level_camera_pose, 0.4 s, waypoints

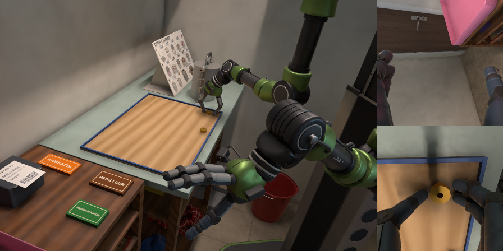R 179 640 1297, 0 100 0, 97 0 -26, 35, tips 0 -26 146, 12 25 146, -12 26 147. L 37 370 367, -87 34 -36, 31 94 13, 126, tips 0 75 145, 12 -74 147, -12 -74 147. Base. Camera 663, 6 49 87, 99 -12 0
R545660574500600500597500474035t500500500i500500500m500500500 L509592342413534464531594513126t500500500i500500500m500500500 B500500500

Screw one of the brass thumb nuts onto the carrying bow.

R545660574500600500597500474017t500512497i500491498m500490498
